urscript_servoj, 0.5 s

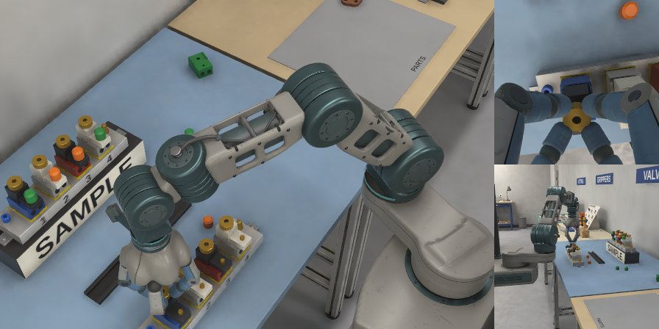R joints 20 -81 35 73 -1 72 -154, 437 351 115, 0 0 -100, -80 -59 0, 21, tips 0 -20 156, 20 0 156, 0 20 156, -20 0 156. Torso joints 577. Base. Camera -19 742 1149, 37 -52 -77, -82 -57 0
servoj([0.3484, -1.4191, 0.6107, 1.2789, -0.0129, 1.2501, -2.6942])
rq_move(221)
set_thumb([0.000, -0.020, 0.156])
set_index([0.020, 0.000, 0.156])
set_middle([0.000, 0.020, 0.156])
set_ring([-0.020, 0.000, 0.156])
set_torso([0.577])
set_base([0.000, 0.000, 0.0000])

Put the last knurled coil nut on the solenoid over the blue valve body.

servoj([0.3513, -1.4225, 0.6207, 1.2865, -0.0119, 1.2326, -2.6950])
rq_move(245)
set_thumb([0.000, -0.012, 0.152])
set_index([0.007, -0.002, 0.150])
set_middle([0.000, 0.006, 0.150])
set_ring([-0.007, -0.002, 0.150])
